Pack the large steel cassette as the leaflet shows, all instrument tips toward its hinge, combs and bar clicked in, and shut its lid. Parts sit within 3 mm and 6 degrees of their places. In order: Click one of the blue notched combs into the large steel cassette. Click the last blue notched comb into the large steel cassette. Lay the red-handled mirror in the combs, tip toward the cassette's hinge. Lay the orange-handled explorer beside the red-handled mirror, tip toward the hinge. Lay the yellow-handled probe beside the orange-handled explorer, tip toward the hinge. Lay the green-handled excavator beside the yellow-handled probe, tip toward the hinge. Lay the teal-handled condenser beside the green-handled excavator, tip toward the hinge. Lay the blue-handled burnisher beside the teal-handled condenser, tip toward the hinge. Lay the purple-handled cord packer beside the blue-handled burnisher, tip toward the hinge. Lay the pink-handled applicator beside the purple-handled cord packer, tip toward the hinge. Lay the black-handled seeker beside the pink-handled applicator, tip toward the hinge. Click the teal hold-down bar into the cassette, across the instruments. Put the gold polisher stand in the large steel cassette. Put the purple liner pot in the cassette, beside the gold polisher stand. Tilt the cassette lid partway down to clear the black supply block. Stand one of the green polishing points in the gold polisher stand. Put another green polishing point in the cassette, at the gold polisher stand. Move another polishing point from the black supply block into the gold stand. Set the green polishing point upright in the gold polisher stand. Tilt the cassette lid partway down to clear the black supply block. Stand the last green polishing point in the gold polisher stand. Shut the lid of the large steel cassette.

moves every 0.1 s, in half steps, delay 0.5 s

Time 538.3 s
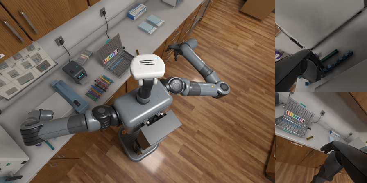C563 R582716448500600500447500585096t517487622i529606623m506607625r482607621e635679347 L341773294498600496557504582002t516463623i524445625m506445624r487459559e397658276

L540438562500512498500
L548440563500514500500
L552444562500516500500
L554446561500516498500
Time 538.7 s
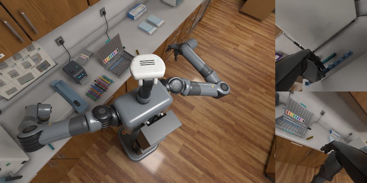C563 R582716447500600500447500585096t517487622i529606623m506607625r482607621e635679347 L344759303499600499560501580002t516463623i524445625m506445624r487458557e400653270

L554448561498514498500
L556448561498516500500
L556448561500516500500
L556448563500514500500
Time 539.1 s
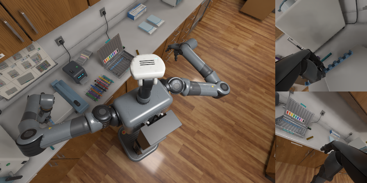C563 R582715447500600500447500585096t517487622i529606623m506607625r482607621e635679347 L353745317499600501567500574002t516463623i524445625m506445624r486458556e403650266

L558450562498514500500
L558452564498516500500e490482539
L558454564500516500500
L557458566500516500500
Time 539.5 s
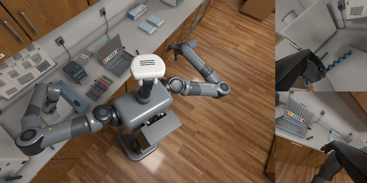C563 R582715447500600500447500585096t517487622i529606623m506607625r482607621e635679347 L365733330500600500575500566002t516463623i524445625m506445624r486458556e403649267

L561466566500518500500t506470486r500499500
L564476571500520500500
L564488571500520500500
L564500573500520500500t504469486
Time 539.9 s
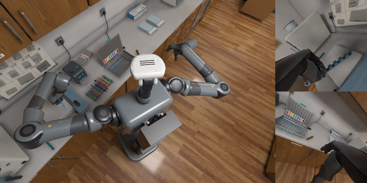C563 R582716447500600500447500585096t517487622i529606623m506607625r482607621e635679347 L378722343499600500582501557002t516463623i524445625m506445624r486458556e400647274

L564510573500522502500
L562522571500522502500
L562528571500522500500e508500588
L561532568500522500500e512502586
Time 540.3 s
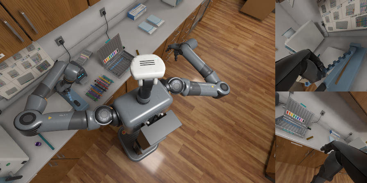C563 R582715447500600500447500585096t517487622i529606623m506607625r482607621e635679347 L391714358498600500589501545002t517463623i524445625m506445624r486457556e398643286

L559536566502520500500e515510583
L559540566502520500500e518516580
L559540568502522500500e524520579
L557540568502522500500e529520576
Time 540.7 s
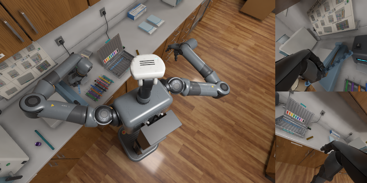C563 R582716448500600500447500585096t517487622i529606623m506607625r482607621e635679347 L405716374497600499595503530002t516463623i524445625m506445624r486457556e397642304

L557542566502522500500
L558542564500522500500
L558542564502520500500
L557542566502520500500
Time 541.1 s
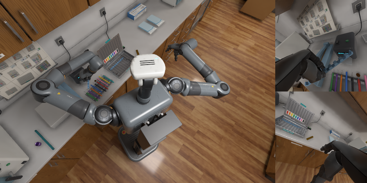C563 R582716447500600500447500585096t517487622i529606623m506607625r482607621e635679347 L418725389497600500599503515002t516463624i524445625m506445624r486457556e401644324

L557542566502522500500
L557540568502522500500
L557542566502522500500
L557542566502522500500
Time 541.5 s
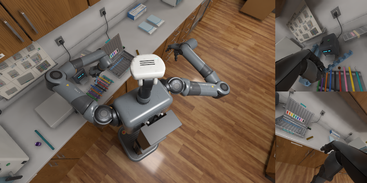C563 R582716448500600500447500585096t517487622i529606623m506607625r482607621e635679347 L431734403497600500600503499002t516463624i524445625m506445624r486457556e408649340

L557542566502522500500
L555542565504522501500
L555544565504522501500
L556544561502524500500
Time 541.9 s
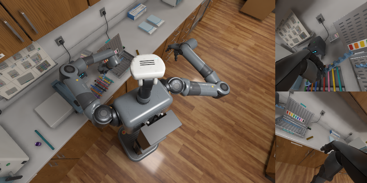C563 R582716448500600500447500585096t517487622i529606623m506607625r482607621e635679347 L444743418496600501598504483002t516463624i524445625m506445624r486457556e418656353

L558548555502526500500
L550548545502526500500
L541546536500526498500
L530536523500522498500
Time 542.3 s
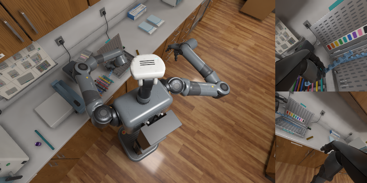C563 R582716448500600500447500585096t517487622i529606623m506607625r482607621e635679347 L457753432496600502594505467002t516463624i524445625m506445624r486457556e431665363

L518524512502516500500
L507512506502508500500
hold
hold
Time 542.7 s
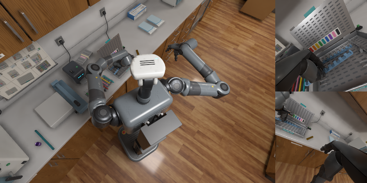C563 R582716448500600500447500585096t517487622i529606623m506607625r482607621e635679347 L470763444496600502587505450002t516463624i524445625m506445624r486457556e444674368

hold
hold
hold
L498502502499500496500
